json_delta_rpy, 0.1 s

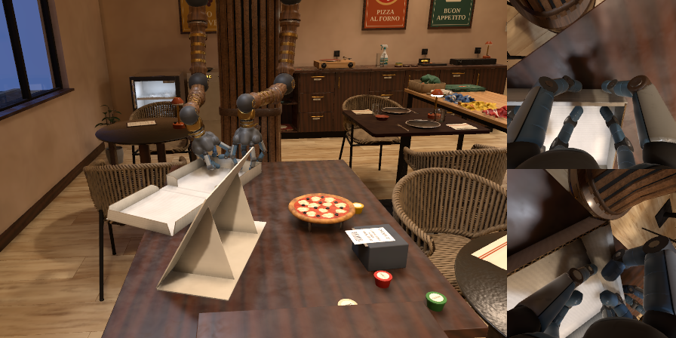R 541 -80 18, -28 33 -90, -1 94 35, 11, tips 0 3 177, 34 0 132, 0 34 132, -35 0 132. L 566 71 34, -3 1 -100, -43 90 2, 58, tips 0 39 178, 38 0 178, 0 -39 178, -39 0 178. Base. Camera 2278 300 624, -94 -11 -33, -11 99 -2

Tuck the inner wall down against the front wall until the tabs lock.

{"right": {"grip": 0.11, "thumb": {"thumb_x": 0.0, "thumb_y": -1.1, "thumb_z": 1.3}}, "left": {"grip": 0.32}}
